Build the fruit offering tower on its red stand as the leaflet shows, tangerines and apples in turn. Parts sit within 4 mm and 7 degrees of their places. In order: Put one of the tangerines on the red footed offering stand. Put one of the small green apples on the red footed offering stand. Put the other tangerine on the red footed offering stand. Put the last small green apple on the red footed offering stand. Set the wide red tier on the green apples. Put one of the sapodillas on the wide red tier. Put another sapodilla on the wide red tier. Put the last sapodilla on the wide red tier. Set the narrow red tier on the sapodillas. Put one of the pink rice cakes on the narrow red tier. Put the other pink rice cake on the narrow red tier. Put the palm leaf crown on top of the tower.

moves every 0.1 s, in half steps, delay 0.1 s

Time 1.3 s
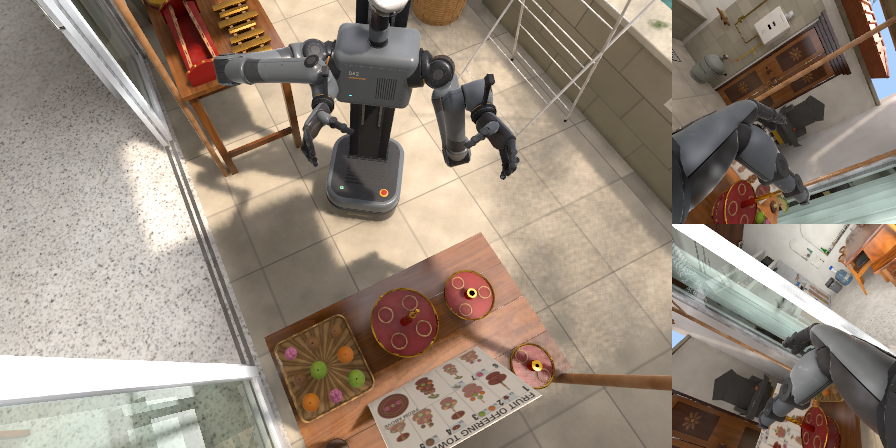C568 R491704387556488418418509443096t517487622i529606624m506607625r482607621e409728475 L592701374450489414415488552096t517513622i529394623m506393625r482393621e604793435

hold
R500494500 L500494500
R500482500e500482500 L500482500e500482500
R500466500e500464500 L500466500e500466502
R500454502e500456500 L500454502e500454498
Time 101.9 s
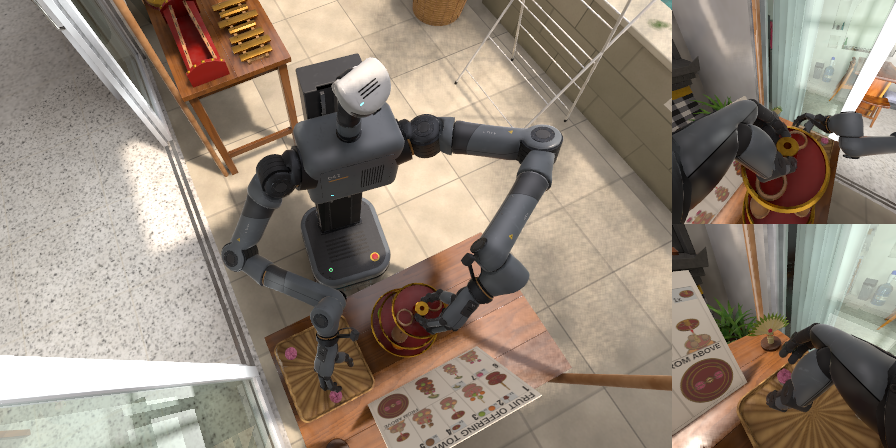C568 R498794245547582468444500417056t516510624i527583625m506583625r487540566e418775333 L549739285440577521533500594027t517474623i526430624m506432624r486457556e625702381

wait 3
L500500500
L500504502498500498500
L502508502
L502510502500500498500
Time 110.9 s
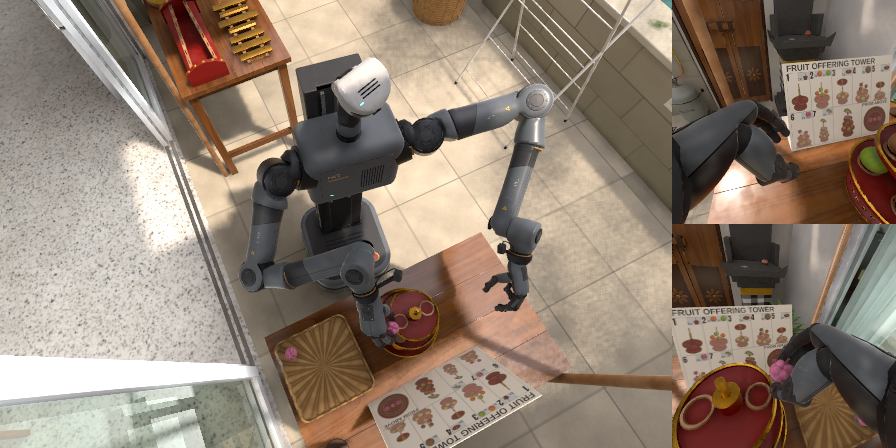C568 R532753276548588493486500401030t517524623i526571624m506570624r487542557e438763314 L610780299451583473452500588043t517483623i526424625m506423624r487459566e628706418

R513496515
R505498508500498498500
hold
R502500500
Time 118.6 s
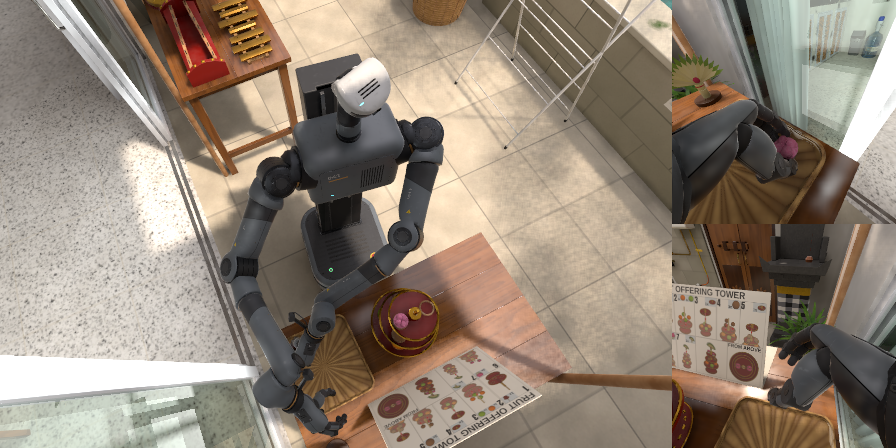C568 R493779225553582521535501406048t517514623i526579624m506580624r487540566e423761318 L453826264453588505511500599034t516477623i526427625m506427624r487459562e545753339

L514450499500498500500r500500497e536462481
L540434498500494500500e566454478
L564426500500492500500e587454480
L578426499500490498500t501494499i500504499m500503499r500499499e589454488
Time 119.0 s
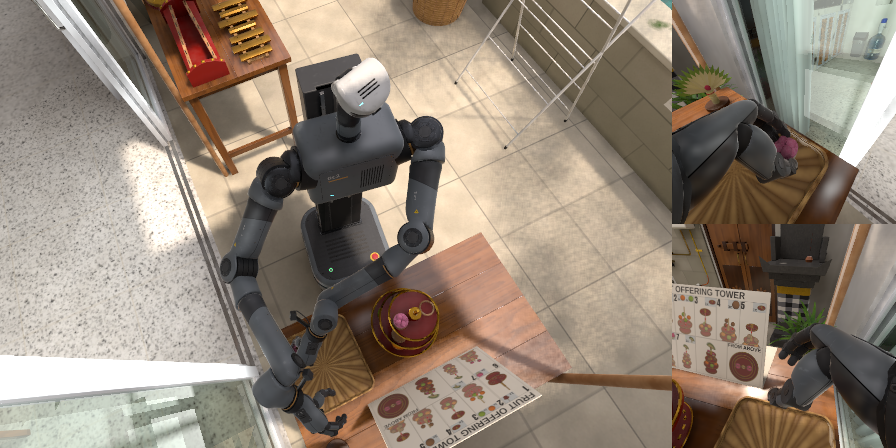C568 R493779225554582521535501406048t517514623i526579624m506580624r487540566e423761318 L457816263452588503508501600032t517477623i526428625m506428624r487459558e554746335

L580426499502488498500e584450494
L580428501502490498500e580448501
L580428499502490498500e575448507
L580428499502488500500e569448512
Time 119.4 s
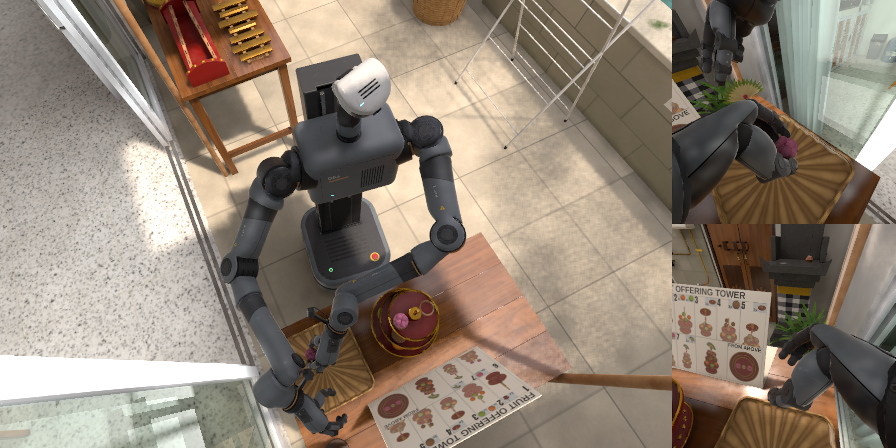C568 R494779225553582521535501406048t517514623i526579624m506580624r487540566e423761318 L475800263454589499500501600031t517476623i526428624m506429624r487458557e574736334

L582430498500490498500e566448516
L582430496500490498500e562450520
Re500500500 L582430496502490498500e559448525
L582432498502490498500e557448531
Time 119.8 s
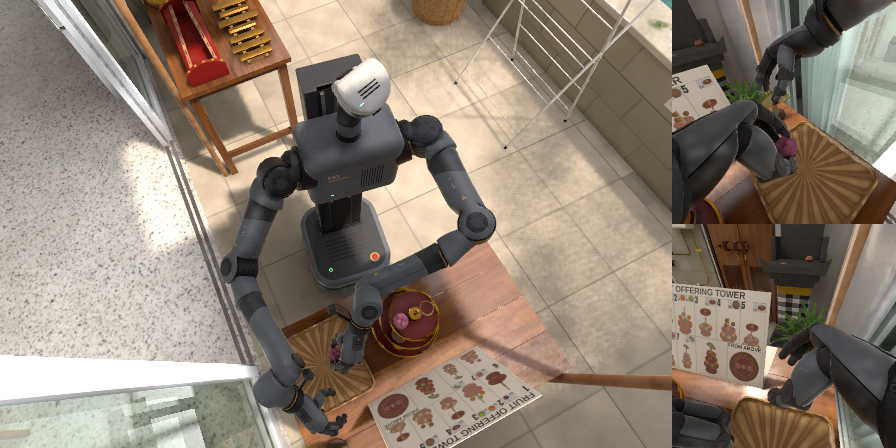C568 R494779225553582521535501406048t517514623i526579624m506580624r487540566e423761318 L493785261454589494491501600030t517476623i526429624m506429624r487458557e589725338

L584432498502490500500e555452535
L588436500502490500500e554458539
R500500500 L591440502500490500500e550456544
L591442504500490500500e549460548
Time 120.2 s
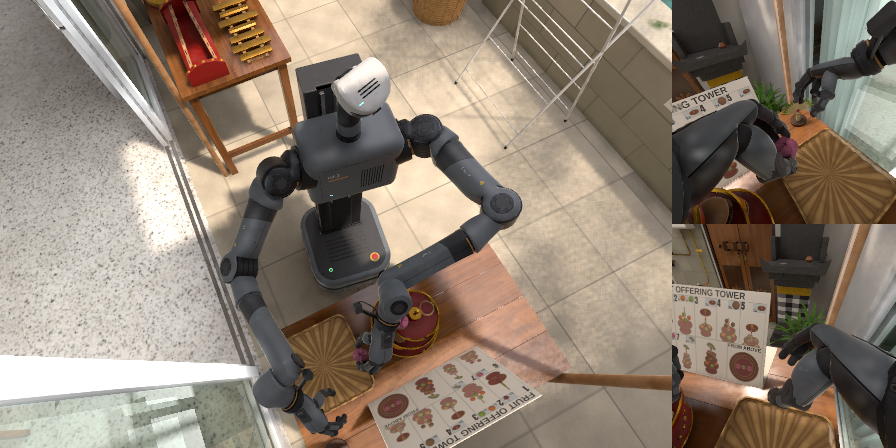C568 R493779225553582521535501406048t517514623i526579624m506580624r487540566e423761318 L514768261456589491482501598030t517476623i526429624m506429624r487458557e604712348

L593444505502490500500
L593448511502490500500
L594454519500490500500
L593462531500490500500e547478570
